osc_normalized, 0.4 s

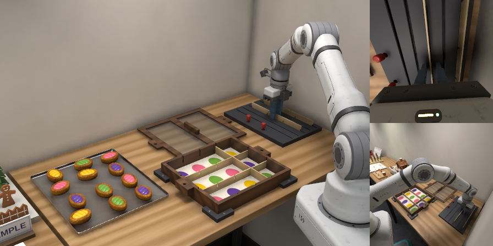R -56 -674 30, 0 0 -100, -93 -37 0, 22. Base. Camera 763 860 869, -25 -85 -46, -96 28 1

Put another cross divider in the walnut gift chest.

[-0.001, 0.000, -0.002, 0.000, 0.000, -0.014, 1.00, 0.000, 0.000, 0.000]
